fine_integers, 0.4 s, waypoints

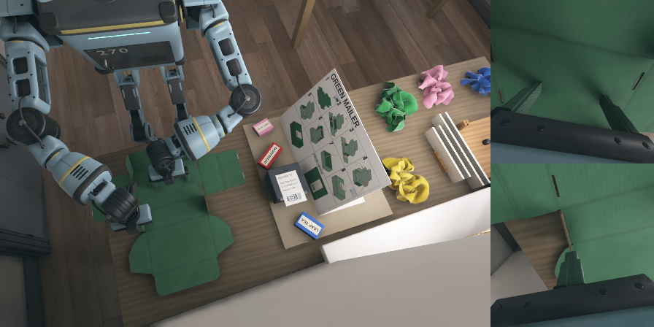R 647 -59 72, 14 0 -99, -8 100 -1, 0. L 492 52 16, 11 1 -99, -6 100 0, 104. Base. Camera 862 177 1095, -34 13 -93, 20 98 7
64729,-5922,7191,-1183,29994,-42,0,49243,5242,1562,-904,30343,42,10364,0,0,0

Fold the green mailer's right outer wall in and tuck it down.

59300,-6290,9497,-1144,29383,46,29,49150,5373,275,-882,30371,46,10368,-14,-3,-1
